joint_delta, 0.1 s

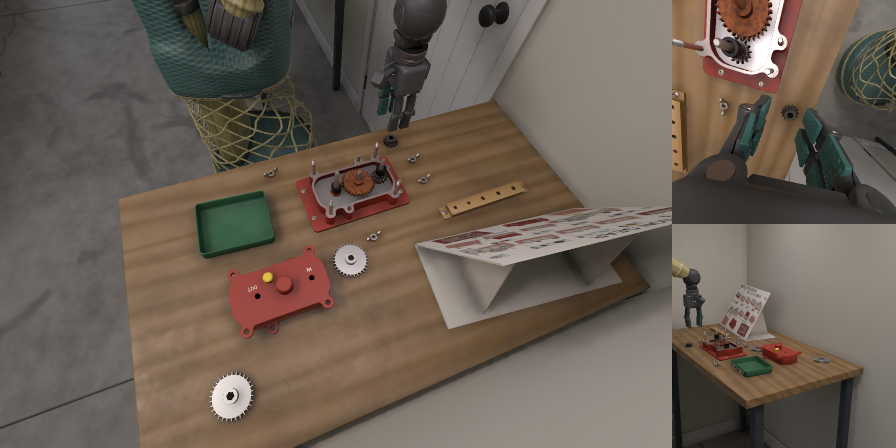R joints 154 -9 -54 117 31 -58 -90, 502 -548 130, 0 0 -100, -39 92 0, 44. Torso joints 432. Base. Camera 370 -1129 672, 1 47 -88, 100 4 4

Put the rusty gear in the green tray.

R505534470484475497478500 B500500500
